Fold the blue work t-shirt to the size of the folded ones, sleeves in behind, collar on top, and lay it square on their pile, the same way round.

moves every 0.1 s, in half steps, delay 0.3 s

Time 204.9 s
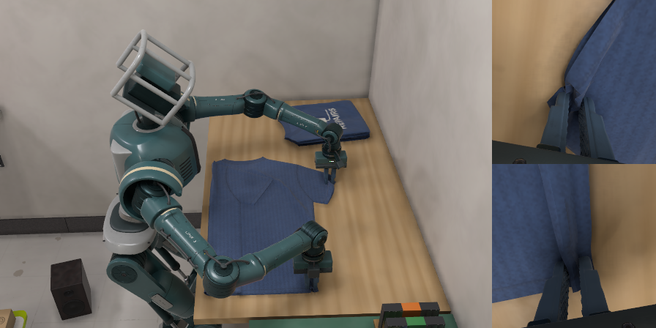C537 R534818519501600500600499501012e471758479 L563819644500600500400500500013e495747672

hold
L498506499499500502497
R498506499501500503500
hold
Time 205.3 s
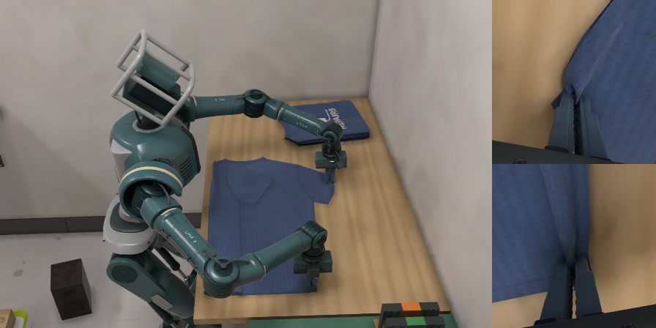C537 R533818519501600500600499501005e471758479 L563819644500600500400500499005e495747672

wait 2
L499504502
R498502499 L497496501
R498500499 L497486501
R498496499 L496472499
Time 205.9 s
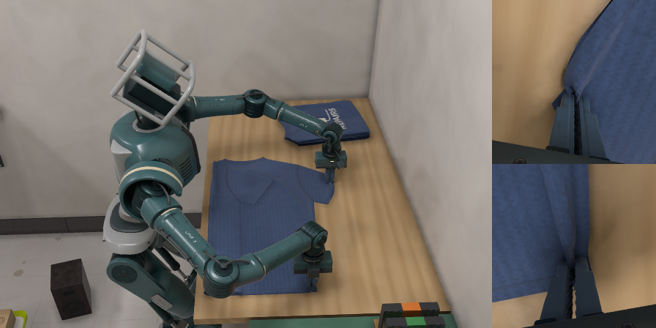C537 R533818519500600500600500501005e471758479 L563819644500600500400500499003e495747672

R498490499 L491462499
R498486499 L488456499
R496484499500500500495 L486454500
R496484499 L480448501
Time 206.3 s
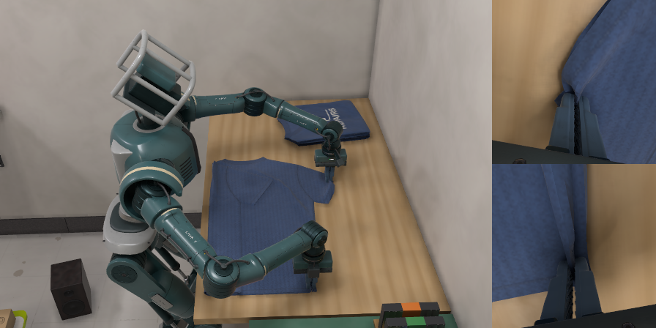C537 R533818519500600500600500501005e471758479 L562816644500600500400500499003e494745674

R494484501499500497500 L473448501
R493484500501500496500 L466448501
R491484499499500494500 L460448499
R491488499499500494500 L457456500e482470534
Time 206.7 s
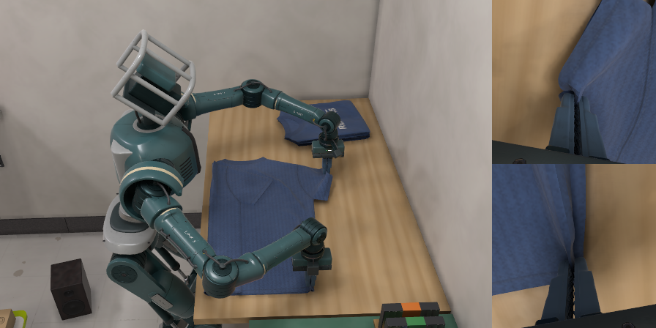C537 R533815519500600500600500501004e470757478 L559805644500600500400500499003e493739679

R492490502501500496500 L457464500500500500500e482470531
R493492500501500496500 L454470500501500498500
R493492500500500493500 L454476500499500497500
R494494501500500493500 L460480499499500497500
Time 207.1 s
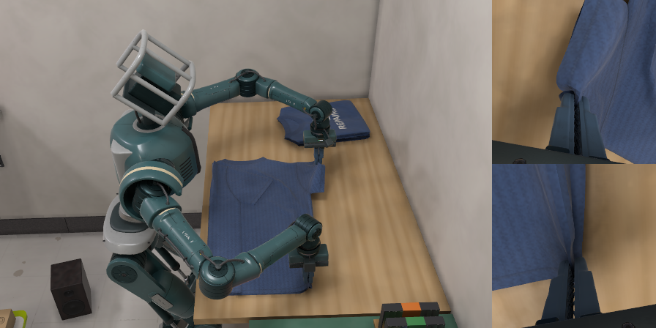C537 R531811519504600500600496501004e468755476 L550794644501600500400501499003e488733688

R496496499501500496500 L464484500499500497500
R496498499501500496500 L471490500501500496500
R497498501 L477494499
L486496500
